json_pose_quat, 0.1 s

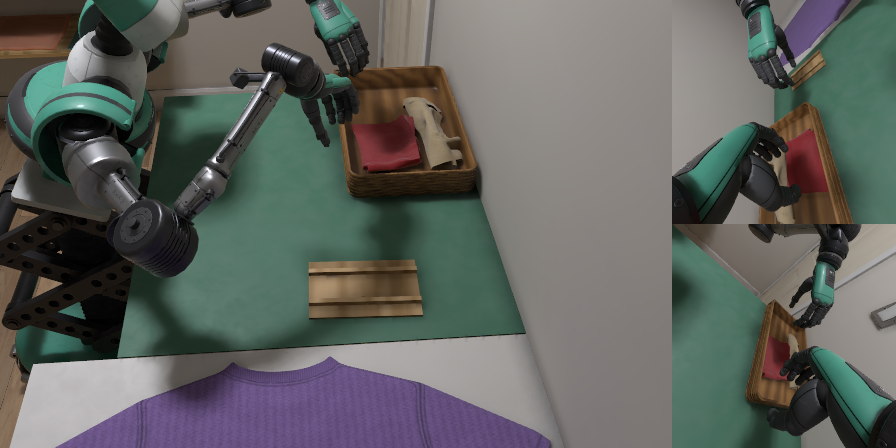R 529 -181 174, 25 -4 -97, 31 95 4, 50, tips 15 14 124, 21 79 125, 4 80 125, -12 79 121, -28 82 109. L 562 34 174, 26 5 -97, -34 94 -5, 50, tips 15 -14 124, 21 -79 125, 4 -79 126, -13 -80 121, -28 -82 110. Base. Camera 481 -1268 937, 4 74 -68, 100 -6 0
{"right": {"position": [0.529, -0.181, 0.174], "rotation": [0.130, 0.158, 0.979, -0.001], "gripper": 0.050, "thumb": [0.015, 0.014, 0.124], "index": [0.021, 0.079, 0.125], "middle": [0.004, 0.080, 0.125], "ring": [-0.012, 0.079, 0.121], "little": [-0.028, 0.082, 0.109]}, "left": {"position": [0.562, 0.034, 0.174], "rotation": [0.131, -0.175, 0.976, 0.000], "gripper": 0.050, "thumb": [0.015, -0.014, 0.124], "index": [0.021, -0.079, 0.125], "middle": [0.004, -0.079, 0.126], "ring": [-0.013, -0.080, 0.121], "little": [-0.028, -0.082, 0.110]}, "base": [0.000, 0.000, 0.000]}

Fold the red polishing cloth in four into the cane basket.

{"right": {"position": [0.499, -0.212, 0.183], "rotation": [0.111, 0.232, 0.966, 0.001], "ring": [-0.012, 0.080, 0.121], "little": [-0.027, 0.081, 0.109]}, "left": {"position": [0.506, 0.063, 0.183], "rotation": [0.110, -0.248, 0.962, 0.001], "index": [0.021, -0.080, 0.125], "middle": [0.004, -0.079, 0.125], "little": [-0.027, -0.082, 0.110]}}
